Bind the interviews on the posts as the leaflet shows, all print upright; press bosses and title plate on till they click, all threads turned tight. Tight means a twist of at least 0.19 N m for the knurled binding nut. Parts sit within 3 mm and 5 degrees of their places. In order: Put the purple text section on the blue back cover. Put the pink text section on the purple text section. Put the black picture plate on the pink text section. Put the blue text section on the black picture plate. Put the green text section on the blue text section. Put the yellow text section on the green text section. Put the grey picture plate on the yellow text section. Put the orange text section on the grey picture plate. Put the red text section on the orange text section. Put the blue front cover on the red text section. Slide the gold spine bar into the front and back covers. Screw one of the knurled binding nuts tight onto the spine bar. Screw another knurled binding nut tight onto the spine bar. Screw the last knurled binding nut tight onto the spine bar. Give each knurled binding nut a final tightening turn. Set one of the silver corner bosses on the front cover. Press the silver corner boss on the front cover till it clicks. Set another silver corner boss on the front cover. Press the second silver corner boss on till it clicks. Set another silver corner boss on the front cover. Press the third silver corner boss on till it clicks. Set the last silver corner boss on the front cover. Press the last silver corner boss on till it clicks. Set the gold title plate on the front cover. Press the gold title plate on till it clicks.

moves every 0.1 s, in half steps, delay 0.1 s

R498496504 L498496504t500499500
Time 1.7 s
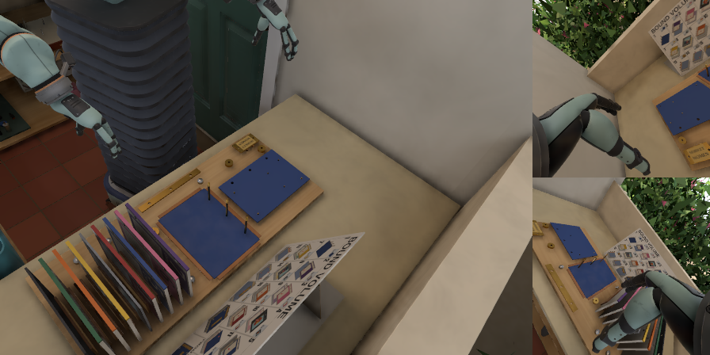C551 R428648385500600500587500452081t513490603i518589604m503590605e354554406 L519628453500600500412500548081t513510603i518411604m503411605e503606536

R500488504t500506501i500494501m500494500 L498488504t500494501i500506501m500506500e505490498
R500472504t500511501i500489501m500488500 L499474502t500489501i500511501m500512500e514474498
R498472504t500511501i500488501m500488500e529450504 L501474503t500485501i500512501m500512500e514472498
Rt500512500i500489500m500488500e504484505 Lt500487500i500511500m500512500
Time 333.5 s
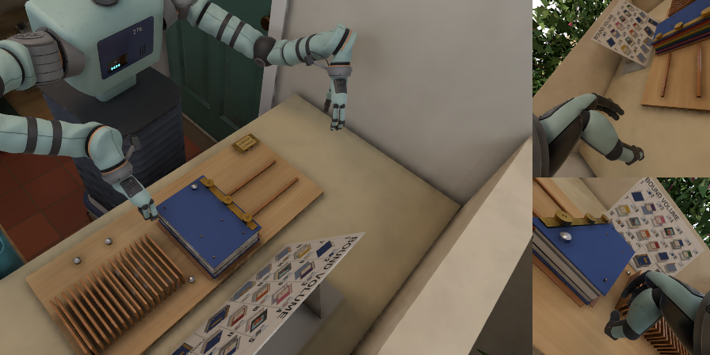C551 R446694370500600500574500433015t514520591i514559592m505536562e365614366 L565672444500600500482500598060t513497604i518424605m504424605e519666510

R419536457500464500500
R435534465500470500500
R460530480500482500500
R481520492500492500500
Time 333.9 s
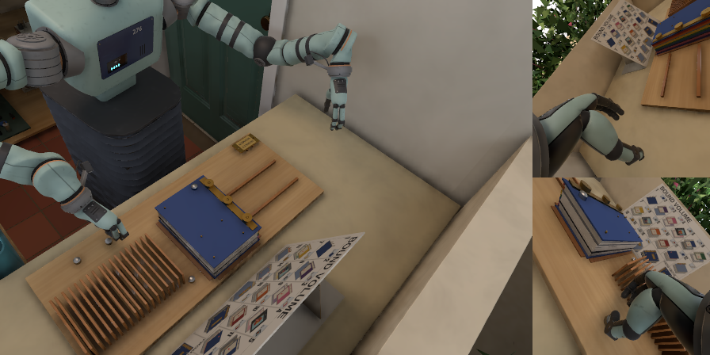C551 R428702360501600500589499455015t514520591i514559592m505536562e345619373 L565672444500600500482500598060t513497604i518424605m504424605e519666510

hold
R499498502
hold
hold
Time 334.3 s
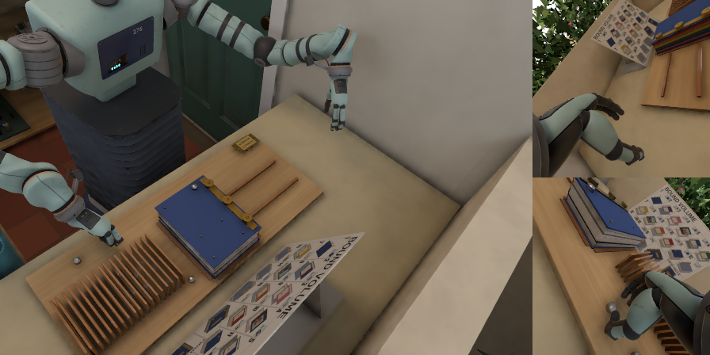C551 R426705359501600500591499458015t514520591i514559592m505536562e344619374 L565672444500600500482500598060t513497604i518424605m504424605e519666510

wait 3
R500496503
R502496504
hold
hold
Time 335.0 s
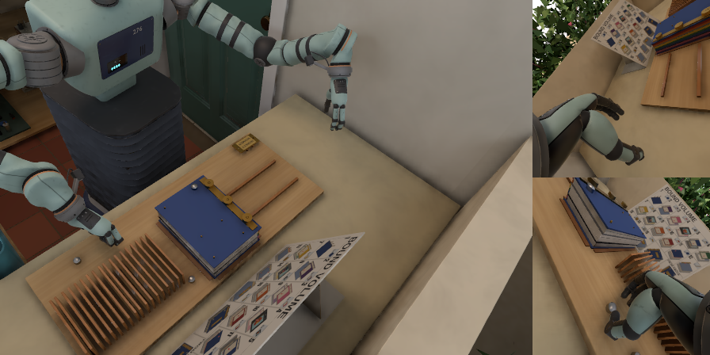C551 R426705359501600500591499458015t514520591i514559592m505536562e344619374 L565672444500600500482500598060t513497604i518424605m504424605e519666510

hold
R502508501499498502500
R502518501
R500522503
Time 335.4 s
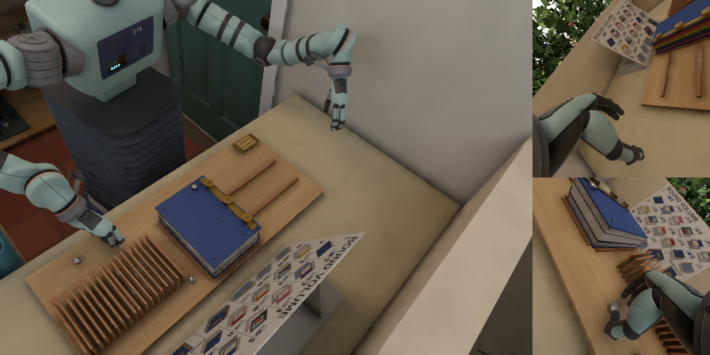C551 R427707359500600499591500459015t514520591i514559592m505536562e345619373 L565672444500600500482500598060t513497604i518424605m504424605e519666510

R499520502
R499510502
hold
hold
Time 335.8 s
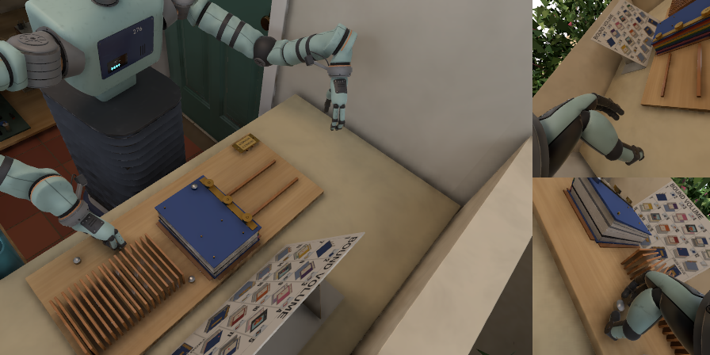C551 R427710359500600499591500459015t514520590i514559591m505536562e348620371 L565672444500600500482500598060t513497604i518424605m504424605e519666510

hold
Rt500505500i500496501
hold
hold
Ri500495500
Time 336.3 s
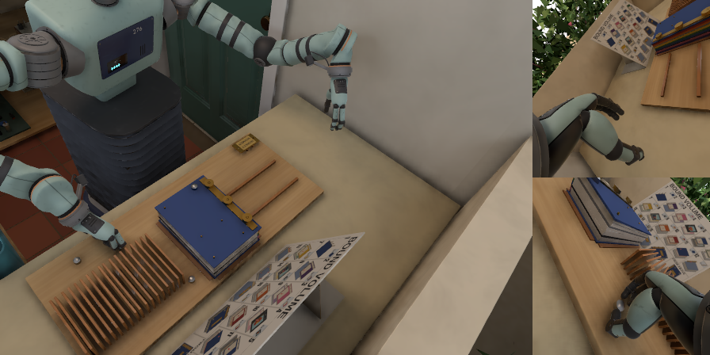C551 R427710359500600499591499459011t514523591i514558591m505536562e348620371 L565672444500600500482500598060t513497604i518424605m504424605e519666510

hold
Rt500501500
Rt500502500i500495500
hold
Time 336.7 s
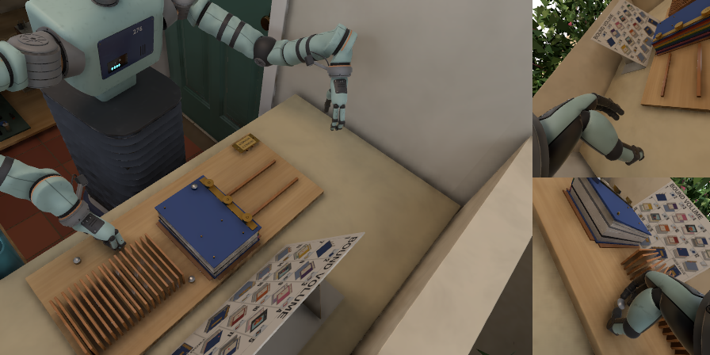C551 R427710359500600499591499459008t514525590i515555591m505536562e348620371 L565672444500600500482500598060t513497604i518424605m504424605e519666510

Rt500502500i500496501
Rt500502500i500496501
Rt500499500i500500501
Rt500500499i500498499
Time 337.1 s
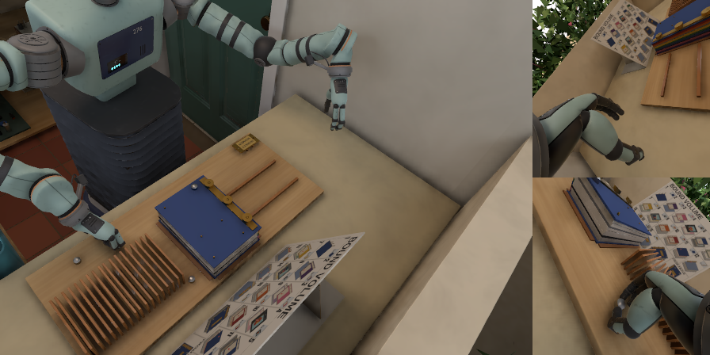C551 R427710359500600499591499459005t514527591i515552592m505536562e348620371 L565672444500600500482500598060t513497604i518424605m504424605e519666510

Rt501502498i501496498m500500497
hold
R499490504t501503499
R503472505m500500497
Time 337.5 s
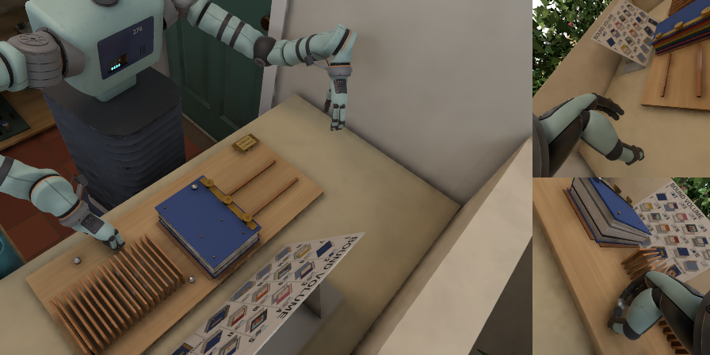C551 R427710359500600499591500459005t515527589i515551590m505536560e348620371 L565672444500600500482500598060t513497604i518424605m504424605e519666510

R523452513500496500500t500504499i500497499
R552440528500492497500m500500497
R576438539498488496500i500496499m500500497
R590442545498486496500
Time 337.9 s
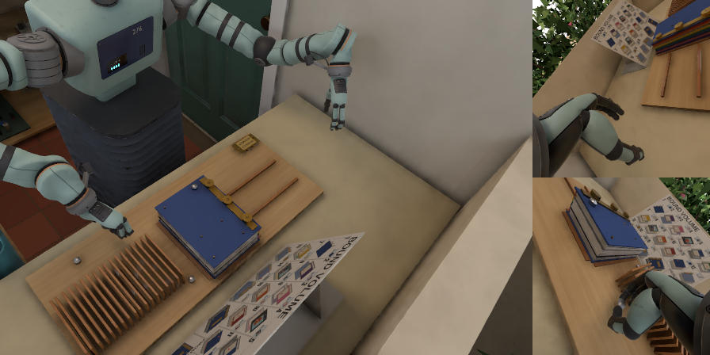C551 R435700363501600499593498463004t515527590i515551591m505536557e348619371 L565672444500600500482500598060t513497604i518424605m504424605e519666510

R591448546498486496500
R590456548499486494500t500504499m500500498
R574474540499488494500
R545498524
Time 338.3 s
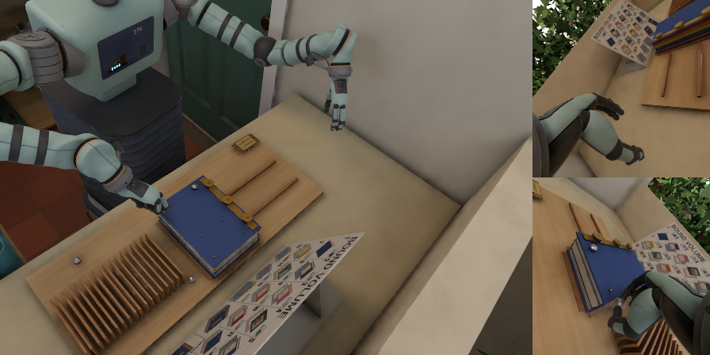C551 R455691373504600498596496473004t515527590i515551591m505537554e363615367 L565672444500600500482500598060t513497604i518424605m504424605e519666510

R521510512500498497500
R506506505500498497500m500501499
hold
hold
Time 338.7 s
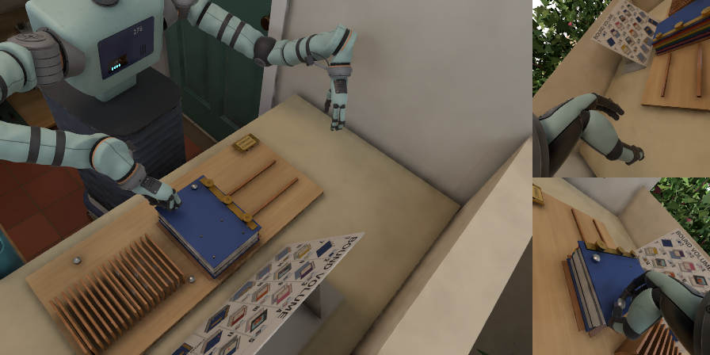C551 R460692375506600498597494475004t515527590i515551591m505537553e370616365 L565672444500600500482500598060t513497604i518424605m504424605e519666510

hold
hold
R496500502
R493502502
R495502503
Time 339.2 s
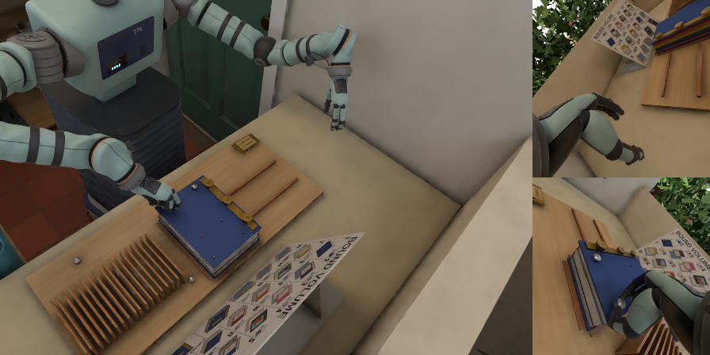C551 R459692375506600498597494475004t515527590i515551591m505537553e370616365 L565672444500600500482500598060t513497604i518424605m504424605e519666510

R497504503
R499504502
R499502502
R499500502
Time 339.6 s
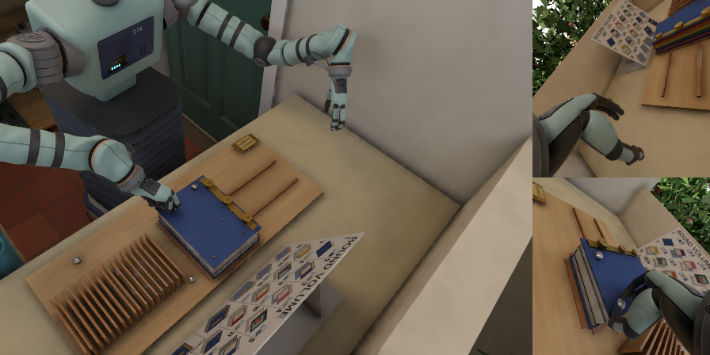C551 R459694375506600498597494475004t515527590i515551591m505537553e370617365 L565672444500600500482500598060t513497604i518424605m504424605e519666510

hold
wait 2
Rt500503499
Rt500501500i500499500
Rt500499500i500501500
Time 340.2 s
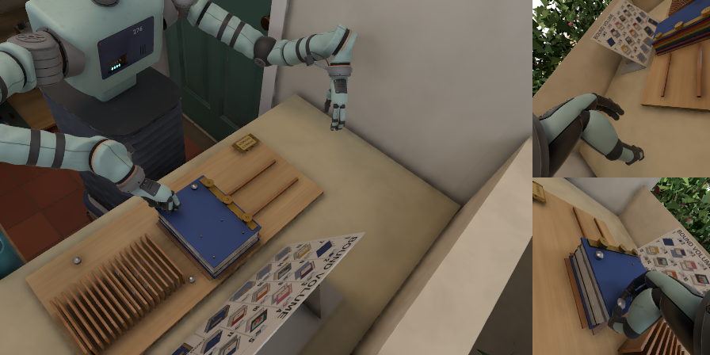C551 R459694375506600498597494475004t515527590i515551591m505537553e370617365 L565672444500600500482500598060t513497604i518424605m504424605e519666510

Rt500498500
Rt500498500i500502500
R499498502t500497500i500503500
Rt499495501i499506500m500500501
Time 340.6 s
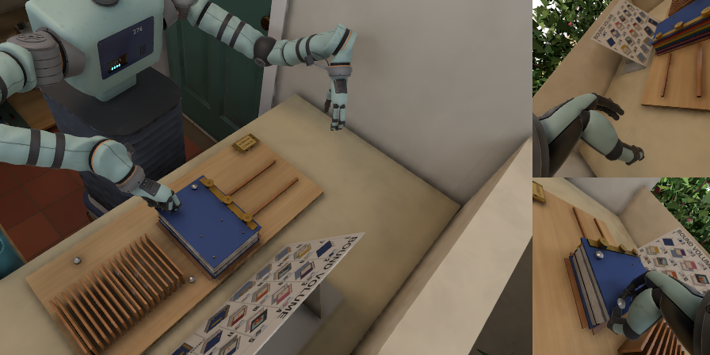C551 R459694375506600498597494475007t514525590i515553592m505537553e370617365 L565672444500600500482500598060t513497604i518424605m504424605e519666510

Rt499495500m500499505
Rm500500506
Rt500497500m500500505
R499494502m500500505
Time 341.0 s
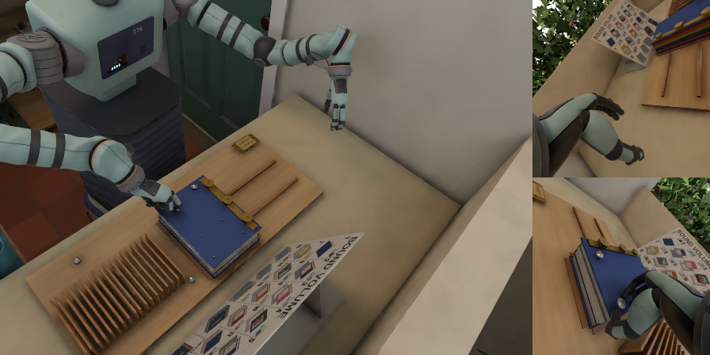C551 R459694375506600498597494475014t514521590i514558592m505537557e370617365 L565672444500600500482500598060t513497604i518424605m504424605e519666510

R500482503
R504470501500500503500m500500503
R518478497502500507500t500501500
R531494494502500510500
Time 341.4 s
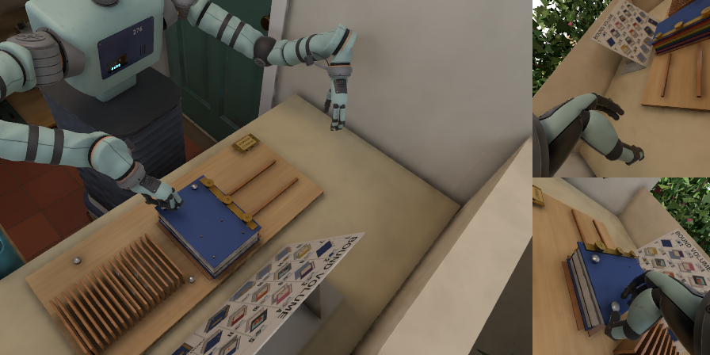C551 R460690375504600499597496475016t514519590i514558592m505537562e369615365 L565672444500600500482500598060t513497604i518424605m504424605e519666510

R522506495
R506514499500500503500
R496516502
R497518500
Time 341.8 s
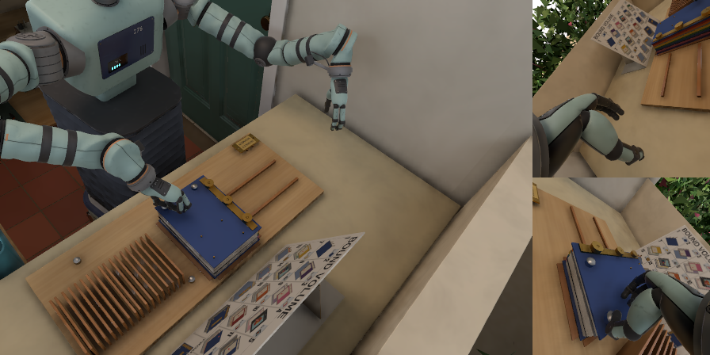C551 R463692374500600500597500475014t513521589i514558592m505537562e376614365 L565672444500600500482500598060t513497604i518424605m504424605e519666510

R498516499
R501516498t501498503
Rt502498504
hold
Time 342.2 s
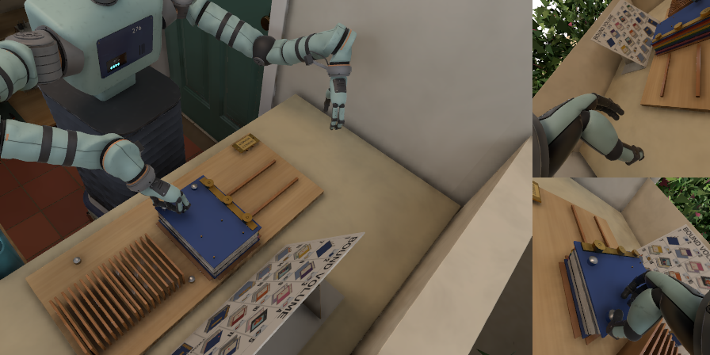C551 R463692374499600500597500475013t513522587i514558592m505537562e377615364 L565672444500600500482500598060t513497604i518424605m504424605e519666510

R500512497t502497505
R500496497
R492482494500504497500t502496505
R461484481500512497500t501496505
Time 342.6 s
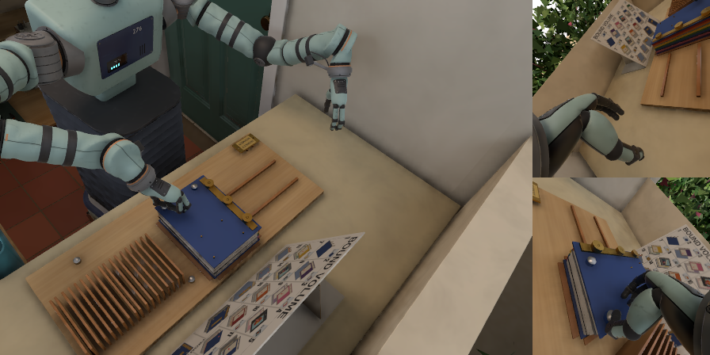C551 R463691374499600500597501475015t515521590i514558592m505537562e376615365 L566673444500600500482500598060t513497604i518424605m504424605e519666510

R429490467498520499500t500499502
R409502459498524499500t499501499
R403514454500526500500t499502497
R404520453502528501500
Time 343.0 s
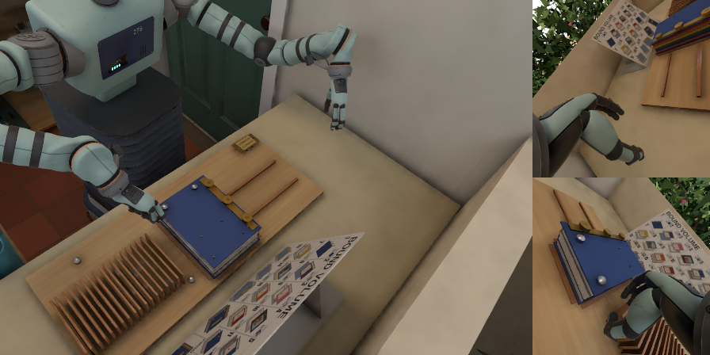C551 R448691366501600499592499460016t515519593i514558592m505537562e361616367 L565672444500600500482500598060t513497604i518424605m504424605e519666510

R407522449500528500500
R408524451499526502500
R409526454499526502500
R412528456500526500500
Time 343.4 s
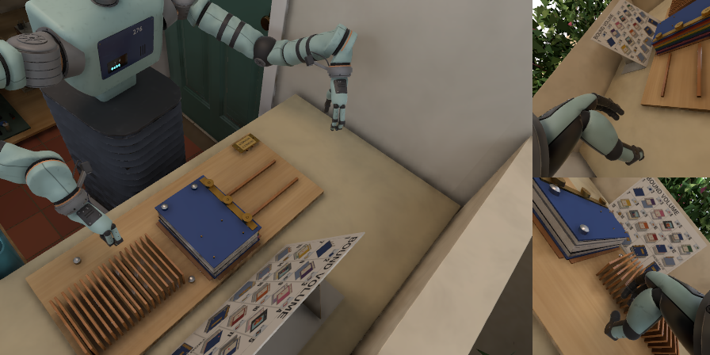C551 R427697354500600500582499442015t514520591i514558592m505537562e344618374 L565672444500600500482500598060t513497604i518424605m504424605e519666510

R421530461500524500500
R445528473499516502500
R469524487500508503500
R488512495
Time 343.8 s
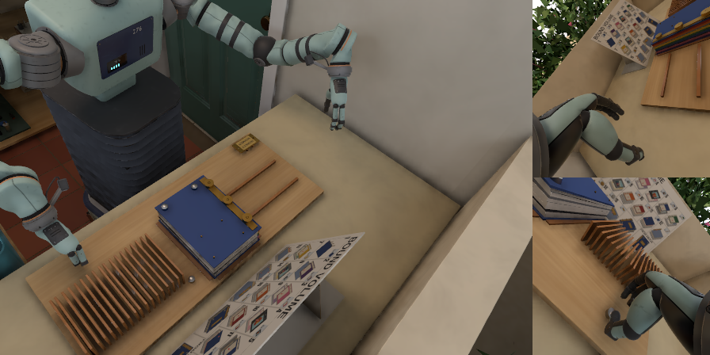C551 R412704346500600500572500431015t514520591i514558592m505537562e336619379 L565672444500600500482500598060t513497604i518424605m504424605e519666510

R497502500
hold
hold
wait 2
R500506503498502499500
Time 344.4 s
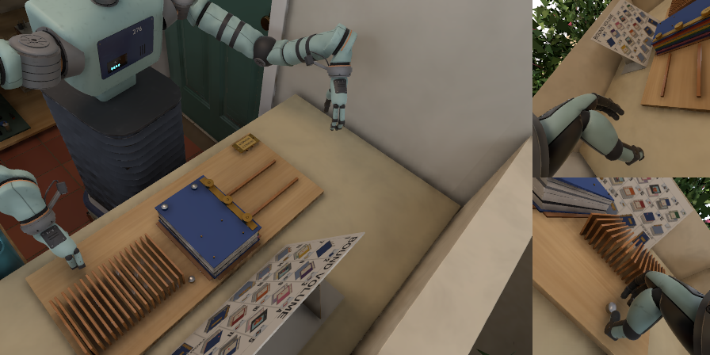C551 R411705346500600500572500430015t514520591i514558592m505537562e336619379 L565672444500600500482500598060t513497604i518424605m504424605e519666510

R500518503
R499522502
R497520503
R499510504
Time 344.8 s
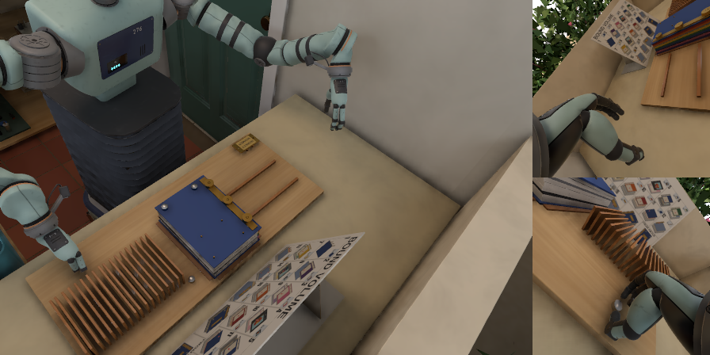C551 R411710346500600500571500430015t514520591i514558592m505537562e338619377 L565672444500600500482500598060t513497604i518424605m504424605e519666510

hold
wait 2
Rt500504500i500496500
hold
hold
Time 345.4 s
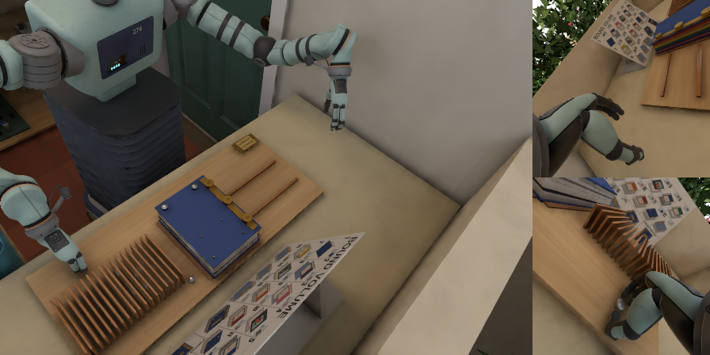C551 R411710346501600499571499429015t514520590i514558591m505537562e339619377 L565672444500600500482500598060t513497604i518424605m504424605e519666510

Rt501503500i501496501
Rt501503500i501496501
hold
Rt500503500i500495500
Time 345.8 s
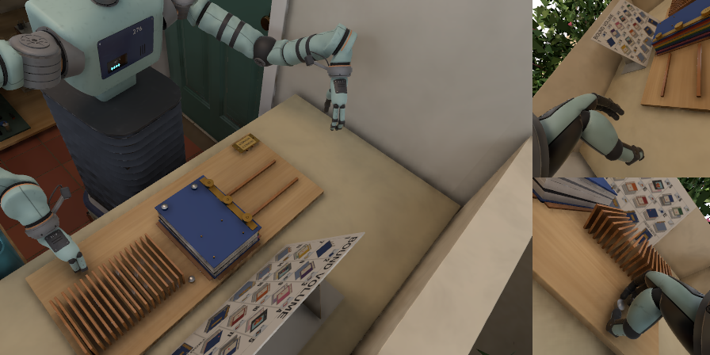C551 R412710346501600499571499430009t514524590i515555591m505537562e339619377 L565672444500600500482500598060t513497604i518424605m504424605e519666510

hold
Rt500503500i500495500
Ri500498500
Rt500500499
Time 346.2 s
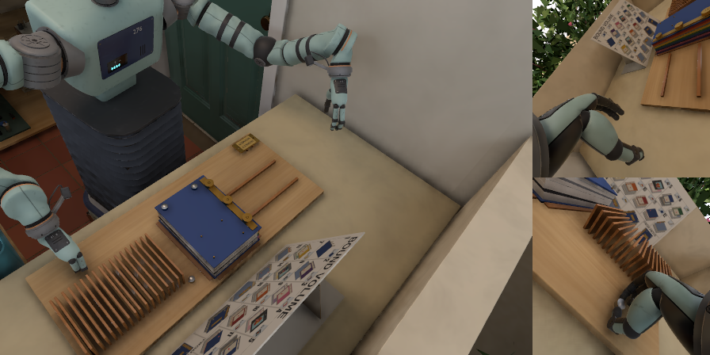C551 R412710346501600499571499430006t514526590i515552591m505537562e339619377 L565672444500600500482500598060t513497604i518424605m504424605e519666510

Rt501502498i501497498m500500498
R499488502i501496498m500500497
R502466501t501503499i501495499
R520442501500496500500t500503499m500500497
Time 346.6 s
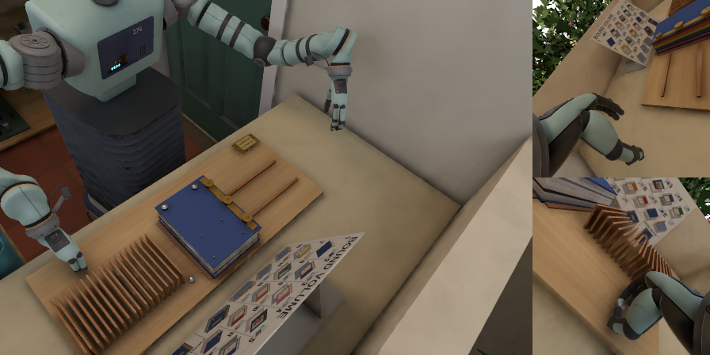C551 R412710346500600500571499430005t515527590i515551591m505537560e338619377 L565672444500600500482500598060t513497604i518424605m504424605e519666510

R551424501498488499500
R582430500498484499500t500504499m500500497
R605452498498480499500i500496498
R619472497500478497500m500500497
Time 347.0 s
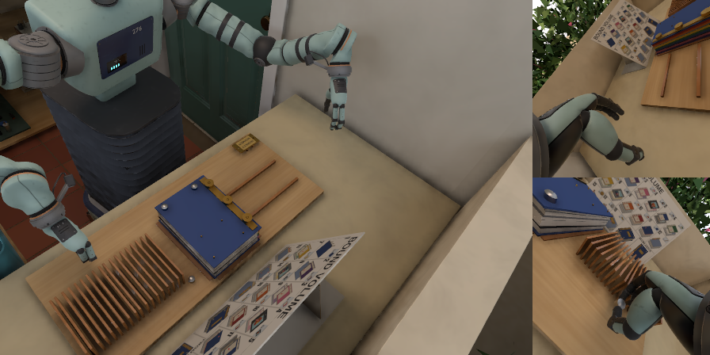C551 R422696346501600499576499435004t515527590i515550591m505537557e340618376 L565672444500600500482500598060t513497604i518424605m504424605e519666510

R621482498500478497500
R621486498498476496500e605498460
R621486498497476495500m500500498
R621486498495478496500
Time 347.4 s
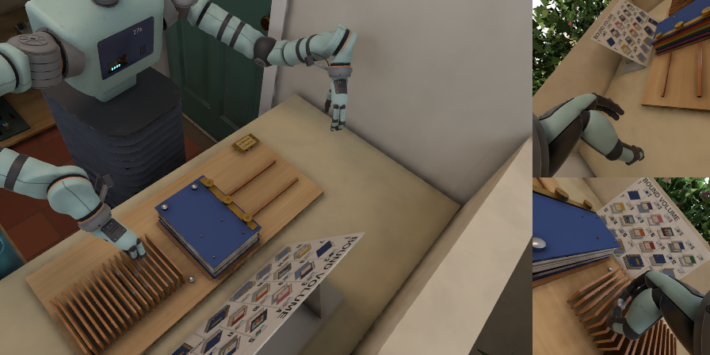C551 R449692345502600500586498449004t515527590i515550591m506537555e361618366 L565672444500600500482500598060t513497604i518424605m504424605e519666510

R621488498497478497500
R619488497498476496500
R616488497498478496500
R595496498498482496500
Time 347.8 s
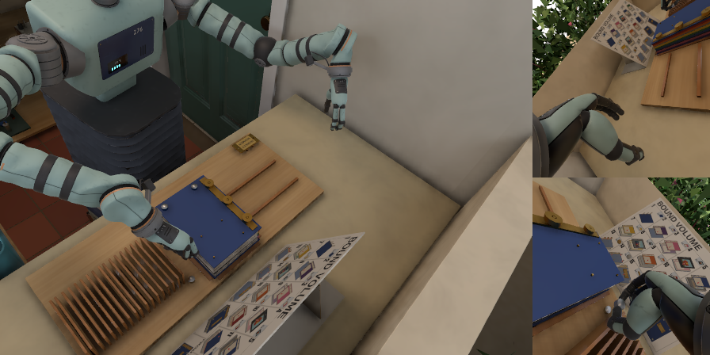C551 R476690344504600499594496466004t515527590i515550591m506537553e384620363 L565672444500600500482500598060t513497604i518424605m504424605e519666510

R560510500497488497500
R527514499
R508506499
hold
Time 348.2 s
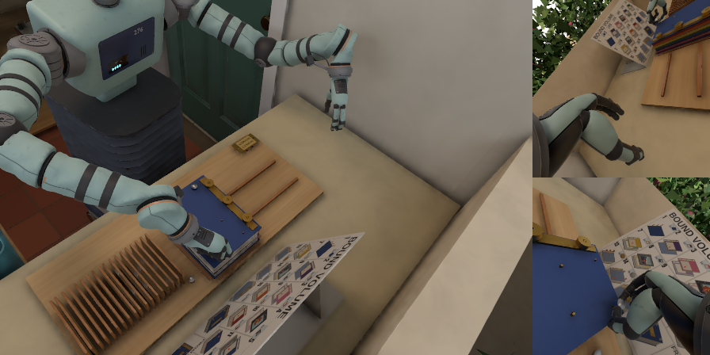C551 R491692344505600499597495475004t515527590i515550591m506537553e398625364 L566672444500600500482500598060t513497604i518424605m504424605e519666510

R496498502498500499500
hold
hold
hold
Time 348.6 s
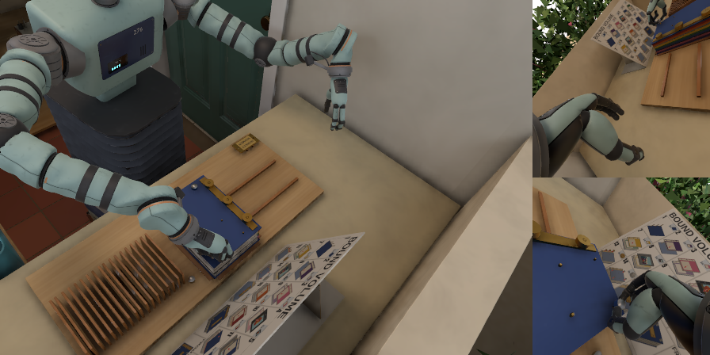C551 R492692344506600498597494475004t515527590i515550591m506537553e398625364 L565672444500600500482500598060t513497604i518424605m504424605e519666511

hold
hold
hold
R496496502
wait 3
R499500504
